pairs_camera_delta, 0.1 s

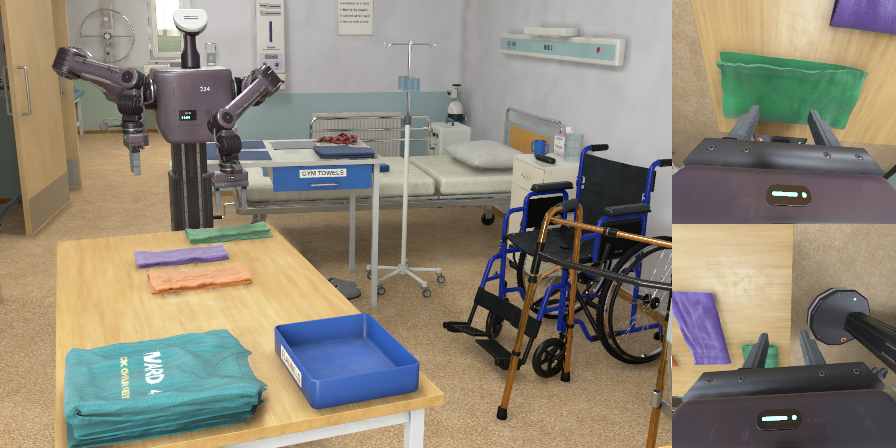R -642 -173 2359, 0 96 27, -42 -24 87, 44. L -343 -53 2406, 0 96 27, -94 9 -34, 71. Base. Camera 1530, 0 -96 -27

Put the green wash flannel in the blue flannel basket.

R: position x=+0 y=+0 z=+0 | L: position x=-6 y=+28 z=+6 rotation rx=-0.2 ry=+0.0 rz=+0.0 | base forward=+0 left=+0 turn_left=+0.0
